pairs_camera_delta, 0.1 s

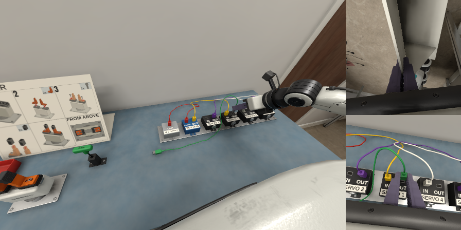R 322 -37 578, -15 9 98, 97 -17 16, 15. L -561 610 138, 53 61 58, -37 -45 81, 3. Base. Head -20 46. Camera 1333, 0 -70 -72

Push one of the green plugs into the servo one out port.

R: position x=+0 y=+6 z=+6 rotation rx=+0.0 ry=+0.0 rz=+0.1 grip=-15 | L: position x=+0 y=-1 z=-1 grip=-2 | head pan=+0.1 tilt=-0.1
